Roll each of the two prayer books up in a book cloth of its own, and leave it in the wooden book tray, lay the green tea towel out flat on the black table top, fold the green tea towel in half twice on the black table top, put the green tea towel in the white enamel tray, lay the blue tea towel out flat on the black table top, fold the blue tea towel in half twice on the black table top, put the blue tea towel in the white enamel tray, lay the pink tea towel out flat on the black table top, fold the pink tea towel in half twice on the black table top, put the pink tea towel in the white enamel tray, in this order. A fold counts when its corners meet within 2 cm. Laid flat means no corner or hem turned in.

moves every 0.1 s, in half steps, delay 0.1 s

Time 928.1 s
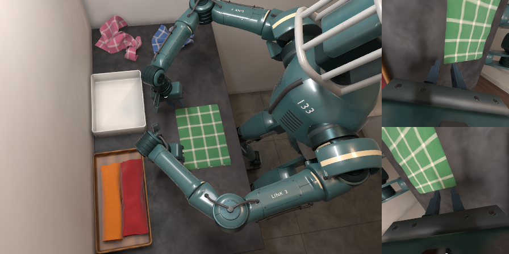C565 R505750387537593502407536510029e523688449 L505751333540591508592461493028e536688276

R545494502508530515500 L498498514510526511503
R545494502508530515500e517486532 L498498514510528511500
R545496502508530515503e514486526 L498496514508530511500e498486502
R544496500508532515500 L498498514506530511500e497490506
R542496500506532513500 L498498514506528511503e499496504
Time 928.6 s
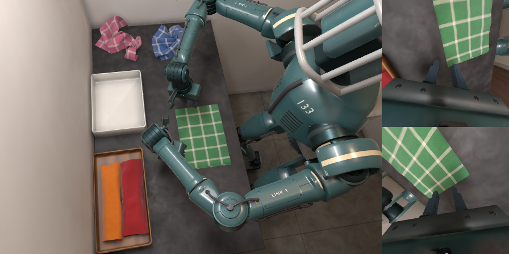C565 R518748387521598500411519541032e528685458 L504751337531595505589473463034e535686277

R538496501504530514500 L500498514507528509500e498494502
R536498499504530512500 L498498514507528509500e498492502
R534498499504528512500 L498498516505526509500e499500506
R530498498503526510504 L500500516505526507500e499498506
R525500494503524508500 L500502514505524505500e497500508
